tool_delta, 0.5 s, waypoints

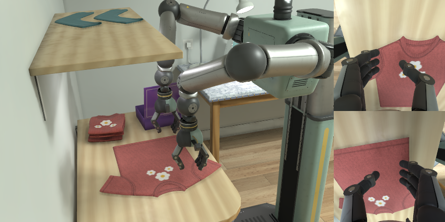R -37 665 1285, -1 100 1, 98 1 20, 45, tips 0 -32 145, 23 31 147, 0 31 147, -23 31 147. L 48 676 1018, 1 100 -1, -98 0 -19, 44, tips 0 32 145, 23 -30 147, 0 -30 147, -23 -30 147. Base. Camera 750, -2 41 91, 100 5 0

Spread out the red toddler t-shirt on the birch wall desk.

R510499519500500491501t500500500i500500500m500500500r500500500 L500502514500499490501t500500500i500500500m500500500r500500500 B500500500
